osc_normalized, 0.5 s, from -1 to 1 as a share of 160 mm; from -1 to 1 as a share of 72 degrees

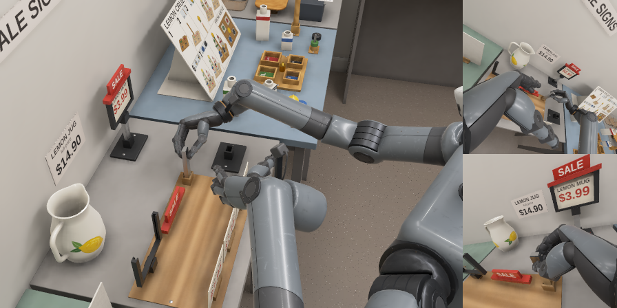R 724 36 104, -28 78 -55, 93 37 5, 6, tips 17 36 123, 24 58 124, 6 58 125, -13 53 122. L 442 143 320, 49 -79 -36, -70 -61 37, 96, tips 17 13 122, 29 -106 123, 6 -107 125, -18 -107 121. Camera 7 713 1059, 46 -55 -70, -77 -63 -1

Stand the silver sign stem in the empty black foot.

[-0.023, -0.115, 0.399, 0.000, 0.000, 0.000, 1.00, 0.006, 0.000, -0.002, 0.000, 0.000, 0.000, 0.000, 0.000, 0.000, -0.006, 0.013, 0.005, 0.000, 0.000, 0.000, 0.000, 0.000, 0.000, -1.00, 0.000, 0.000, 0.000, 0.000, 0.000, 0.000, 0.000, 0.000, 0.000, 0.000, 0.000, 0.000]
